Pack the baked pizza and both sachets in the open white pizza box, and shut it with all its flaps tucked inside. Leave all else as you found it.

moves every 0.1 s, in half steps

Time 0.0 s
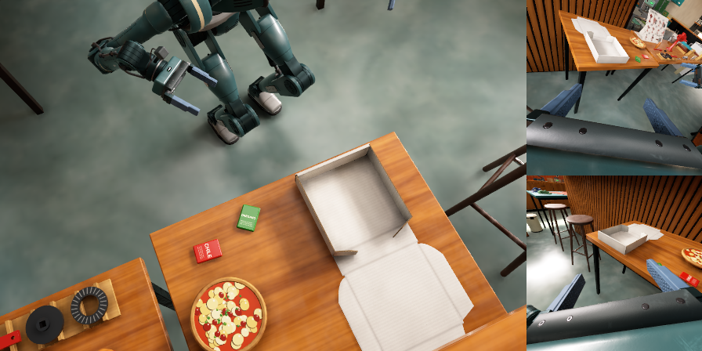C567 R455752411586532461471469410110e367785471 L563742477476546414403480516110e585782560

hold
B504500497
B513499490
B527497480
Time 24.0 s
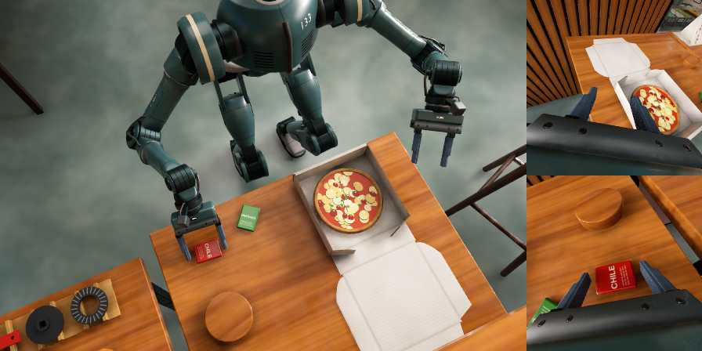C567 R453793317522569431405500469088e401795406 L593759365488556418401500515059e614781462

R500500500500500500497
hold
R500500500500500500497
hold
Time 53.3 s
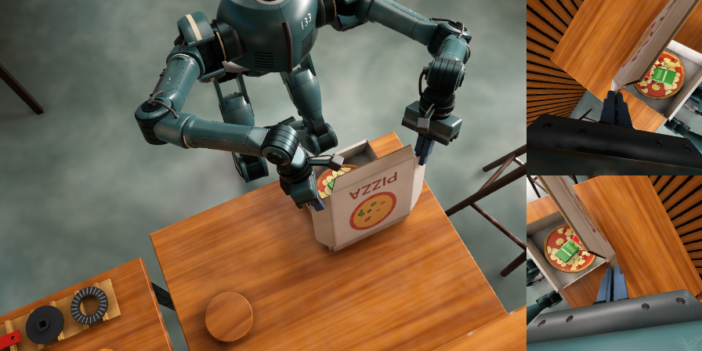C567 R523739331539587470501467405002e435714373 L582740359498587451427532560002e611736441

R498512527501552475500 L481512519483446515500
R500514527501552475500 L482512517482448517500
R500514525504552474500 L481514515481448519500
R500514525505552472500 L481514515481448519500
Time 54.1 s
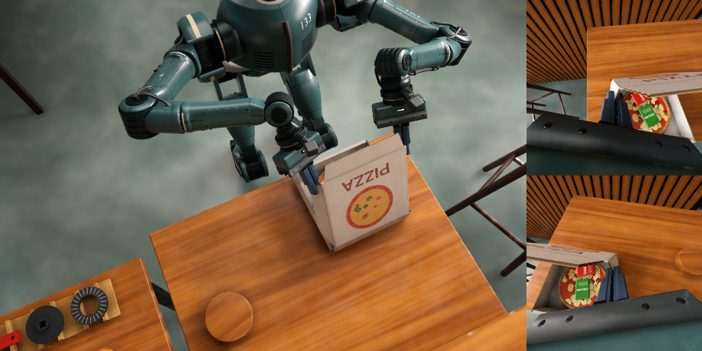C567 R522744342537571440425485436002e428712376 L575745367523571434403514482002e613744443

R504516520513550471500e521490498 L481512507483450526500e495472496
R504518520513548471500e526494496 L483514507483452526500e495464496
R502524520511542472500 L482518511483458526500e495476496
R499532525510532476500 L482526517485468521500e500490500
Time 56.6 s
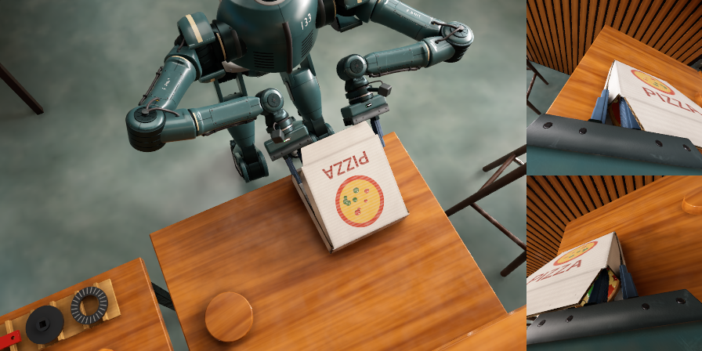C567 R518768358544553427411516458020e428720372 L565768381528552420411484458020e618748450

R493490508514452488505 L503494509501554517505
R490486512517446485500e380532548 L502490515500558521500e551498638
R488486511518448483504e393528554 L501490517499554525505e531494634
R484484512517452478500e414526555 L502488520497550529500
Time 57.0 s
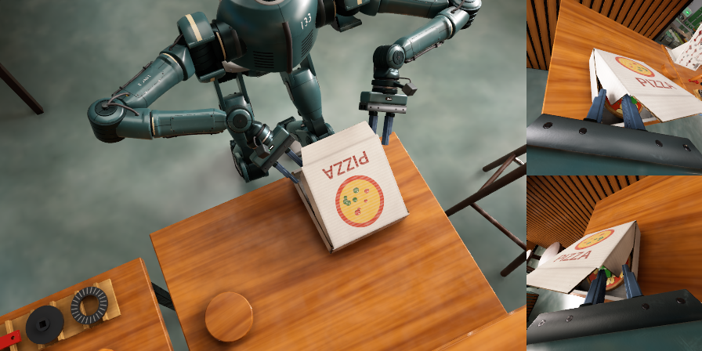C567 R515765360572554457435532431028e403727382 L566766384485554417405468496028e628748477

R482484511517458480500 L504488522497544530500
R482482505512466483500 L504486520499534535500
R482482497508472488500 L505486518504526539504
R480482492502478492500 L505488518511518545500
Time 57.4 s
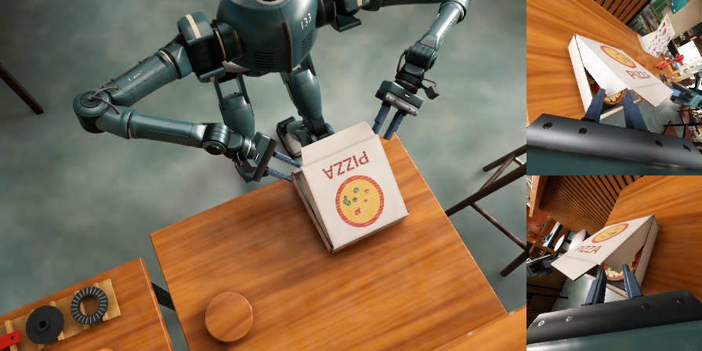C567 R511762361586548480457545421028e392731390 L567763388453546425420443516032e629747494

R478482489499482497500 L504486520515510553500
R477482486496484501500 L504484520520508557500
R477482486496486501500 L505484518522508557503
R484482484495488503500 L502486515524508556500
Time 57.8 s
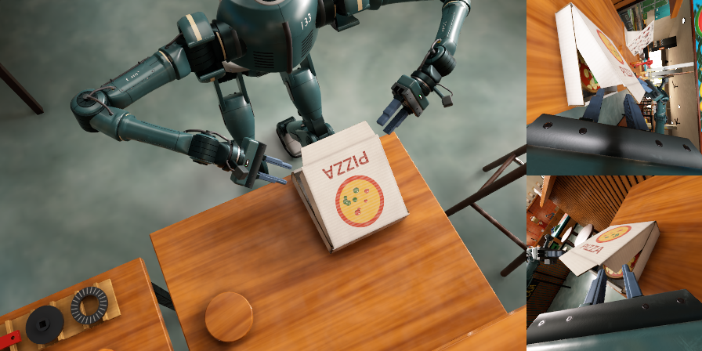C567 R506758358588547489467543416028e389734393 L568760392432532434451413508035e628749500

R492482485495490503500 L498486512529508555500
R500484485495494503500 L492486506532510552500
R509486486494498505500 L489486501535514549503
R516484484494500505500 L488486498537516549500
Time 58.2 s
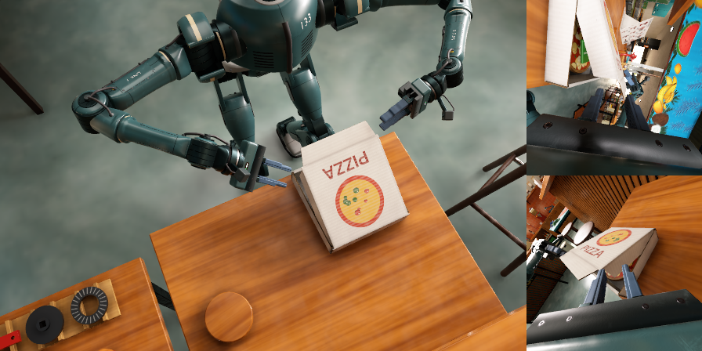C567 R507754354587549490469538413028e391733391 L567757393418518446488402487038e628752497

R520484483496500505500 L487488496538514547500
R518486483496502507500 L487488494538514546500
R518486483494502506500 L487486494536516545500
R514490490 L493490496524510531500
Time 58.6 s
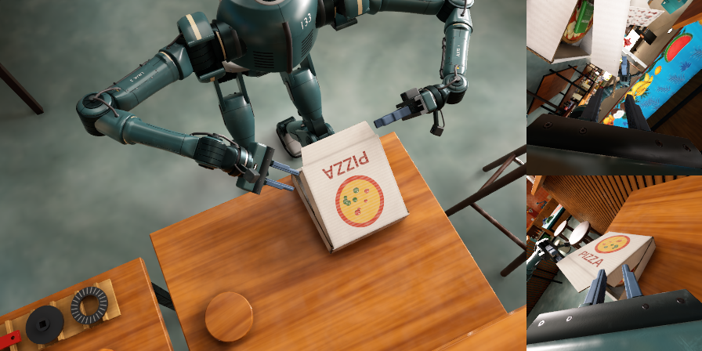C567 R511751351584552488466534412028e395729387 L564754392409501458517410460038e628757490

L496498499509504511500
hold
L500500500
L500500500500500500492
L489500496
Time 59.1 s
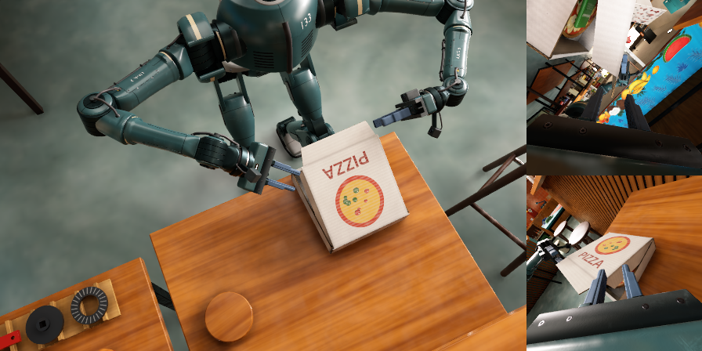C567 R511751351584552488466534412028e396729387 L564754392409500459519411459038e628757489

L473502492500500500483
L464502489
L466502489498500499461
L477502493
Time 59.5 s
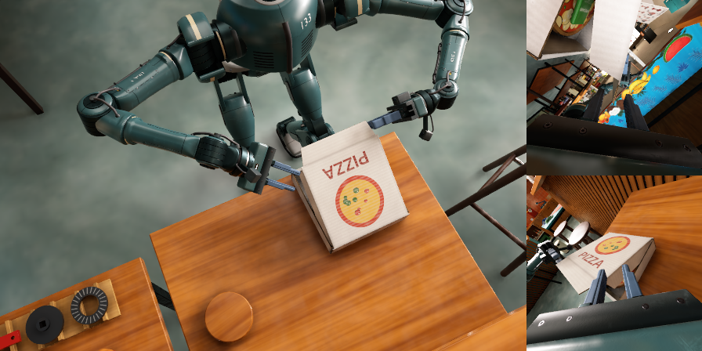C567 R511751351584552488466534412028e396729387 L557754390409500459519411459031e627759485

hold
hold
hold
L500500500
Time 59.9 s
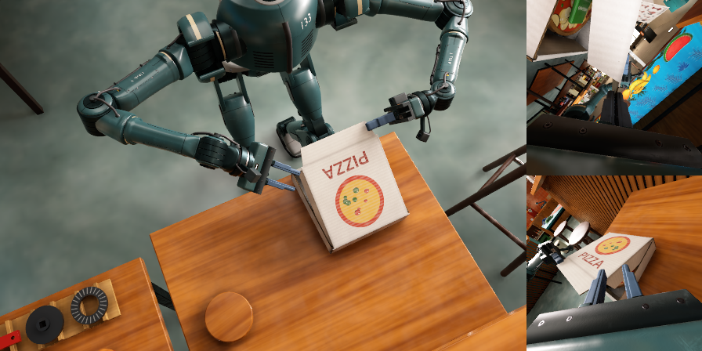C567 R511751351584552488466534412028e396729387 L556754390409500459519411459002e627759484

R501500498
L499508502482500490500
R500500500 L499516504460500481500
L499522504449500476500
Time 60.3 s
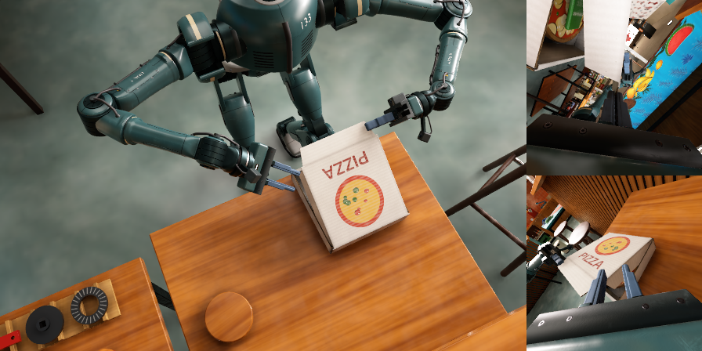C567 R511751351584552488466534412028e396729387 L556756390409500459512405473001e627761485

L499522504445498474500
L499524504443498474500
L499524502443500474500
L500524500443500474500
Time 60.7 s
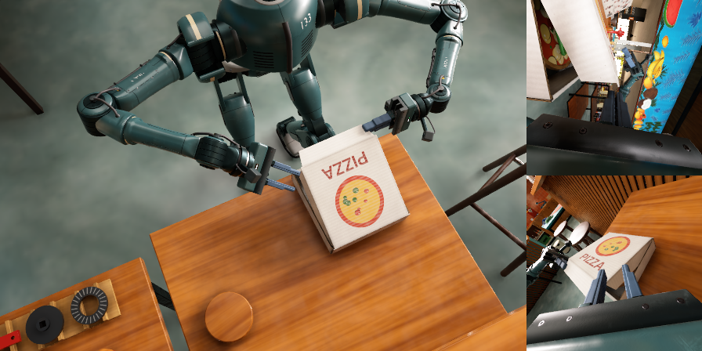C567 R511751351584552488466534412028e396729387 L556761391409500459494401514001e626765486

L500526500443500474500
R502500501 L501526498445500474500
R503502503497500501500 L501526498445500474500
R513506511494500505500 L501526496443498474500e493520502
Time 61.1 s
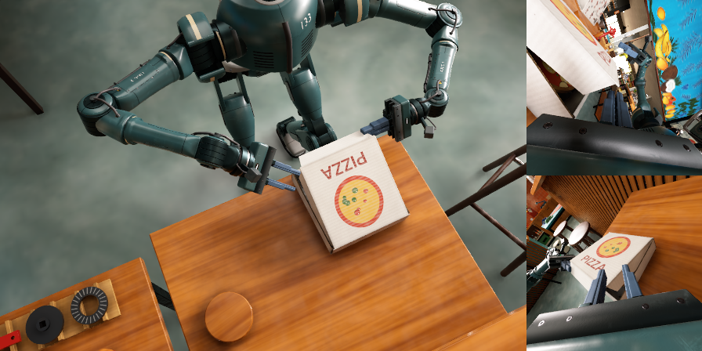C567 R511751351584553487466533412028e396728387 L556766391409500459476418552001e624771486

R523510520489498507500 L501526496443498474500
R538516533482498511500 L502524494445500476500
R549522543477498514500 L504522493445500476500
R556526549476498516500e555440484 L504524493445498474500
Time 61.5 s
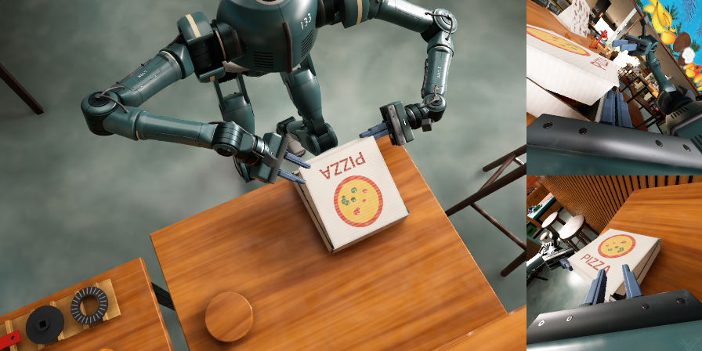C567 R517753356581556483465522409028e402722384 L556771390409500459465447578001e622776486

R556526549476498518500e566436483 L502524492445498474500
R544526539479500514500 L502522494456500480500
R528526525487500508500 L501520496469500486500
R513526512492500504500 L500518500480500492500
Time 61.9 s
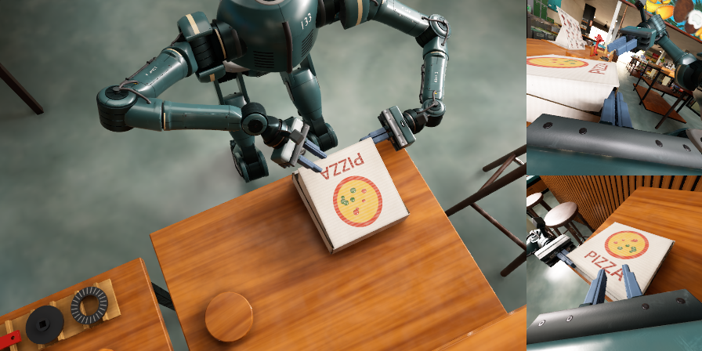C567 R528759365574561473465502406028e414713381 L557776389409500459460484590001e620781485

R505526506 L500516500487500496500
R500526500500500500500 L499514502489500496500
R499524497 L499516502490500497500
R500516500 L499512502494500498500
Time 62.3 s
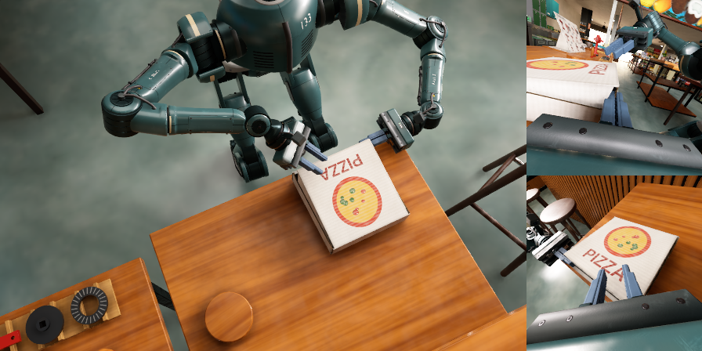C567 R529765366574561472465500406028e416715379 L556780389409500459459495591001e618783486

hold
hold
L497500503507500504511
L500498506517500507500
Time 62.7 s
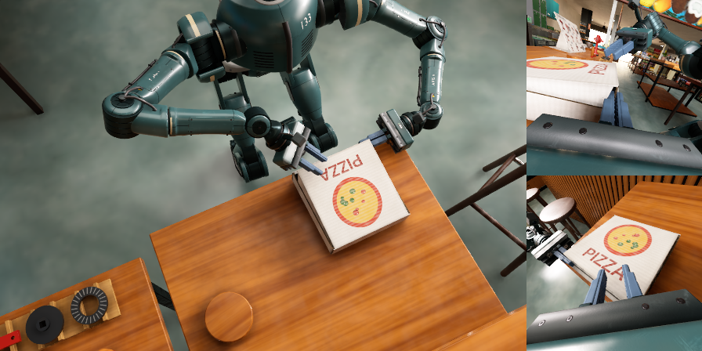C567 R529766366574561472465500406028e416716379 L556780389409500459459495591002e618783486

L519496514
L541496521506500502513
R500506500 L550494522501498496500
R501514498 L547492517497494489512
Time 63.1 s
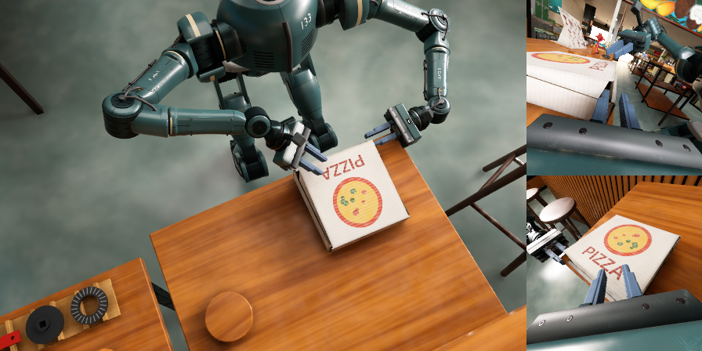C567 R529766366574561472465500406028e416716378 L563779393409502458458488590019e621780491

R500524500e504506495 L539488510496490480500
R500530500 L534482504496488472516
R500530500 L530478503501486471500
R500528500 L527478500506482473517
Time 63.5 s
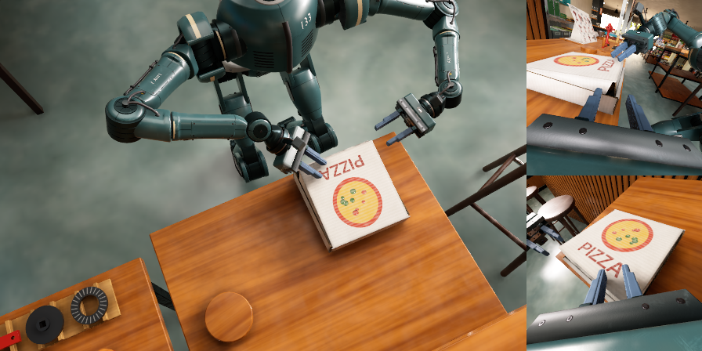C567 R529771366574561472465500406028e417719377 L571776395414515451450497587043e624770497

R499528502 L524476497512482476500
R498528499 L524472497515480478517
R498526499 L524472497517480478500
R500524500 L522474496515480479500
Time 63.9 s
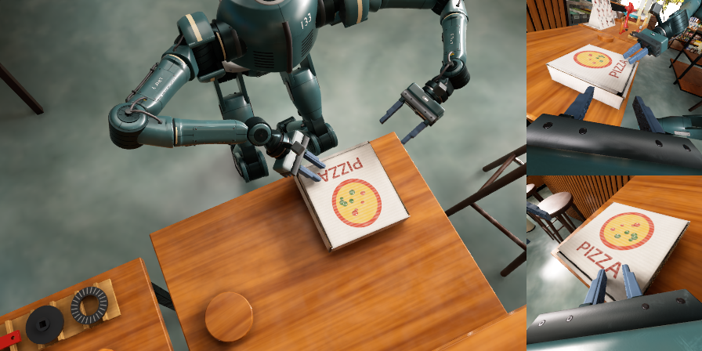C567 R529778366574561472465500406028e417723375 L577770394428538442437499577069e627760500

R500516500 L515484498508488488500
L504496499503496497500
L500500500
hold
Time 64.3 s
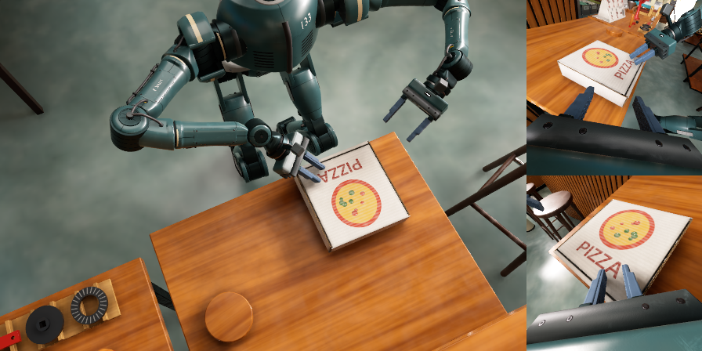C567 R529779366574561472465500406028e417725375 L578768394434544439433500574069e627757500

hold
hold
R497474497502500501512e496472511
R488448490500498500522e485458522
R469440478499496497500e458464535 L500500500
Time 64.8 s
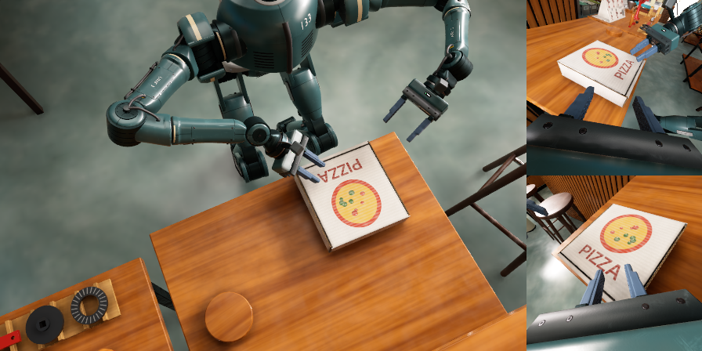C567 R528774365574561472465500406041e415720377 L579768394434544439433500574069e627757500

R448450465499494496519
R436454457498494493500e422518542
R433454454496494492511e423540539
R431458453497492495500e432544537
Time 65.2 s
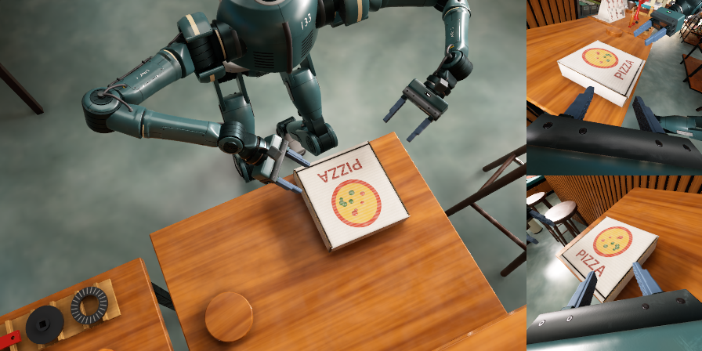C567 R515764357578558475469500405069e399722386 L579768394434544439433500574069e627758500

R435462459497492495500e447540534
R460476475e470522522
hold
hold
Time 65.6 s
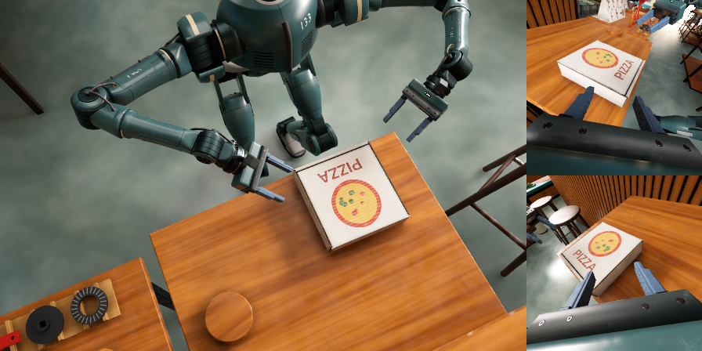C567 R506758351580556478473500404070e392728391 L579768394434544439433500574069e627758500

hold
hold
hold
hold
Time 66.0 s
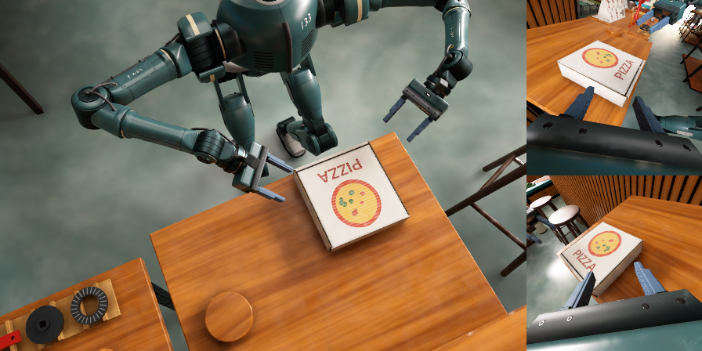C567 R506758351580556477473500404070e392727391 L579768394434544439433500574069e627758500

hold
hold
hold
hold
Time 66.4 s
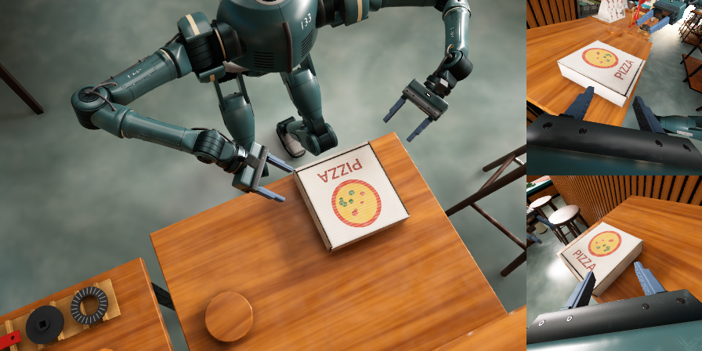C567 R506758351580556477473500404070e392727391 L579768394434544439433500574069e627758500

done
